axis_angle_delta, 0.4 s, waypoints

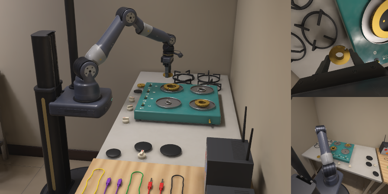R 482 363 944, 0 0 -100, -12 -99 0, 62. Base. Camera 650 -1717 1650, -14 91 -38, 99 15 0

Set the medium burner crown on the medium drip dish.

position: 6.4 -5.6 1.9; rotation: -0.01 0.00 -1.00 26.0; gripper: 5.0
